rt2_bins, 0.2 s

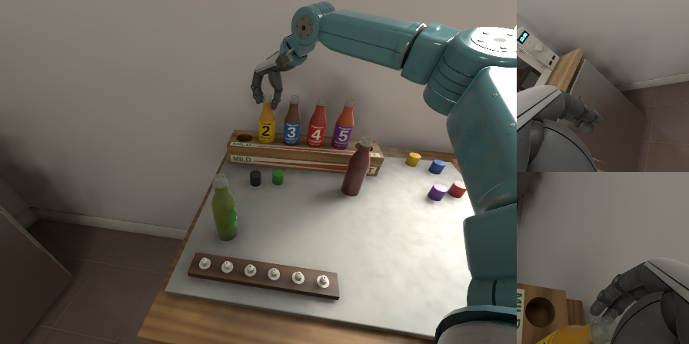R 677 -425 206, 7 -3 -100, 99 12 7, 36, tips 15 21 124, 24 72 125, 6 73 126. L 402 398 323, 0 0 -100, -100 0 0, 96, tips 15 12 123, 21 -106 124, 4 -106 125. Base. Head -36 39. Camera 193 -50 447, 63 -45 -63, -58 -81 0

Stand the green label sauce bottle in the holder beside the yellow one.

0 128 128 130 128 128 128 158 128 127 128 128 130 128 128 128 128 128 128 128 128 128 128 0 128 128 128 128 128 128 128 128 128 128 128 128 128 128
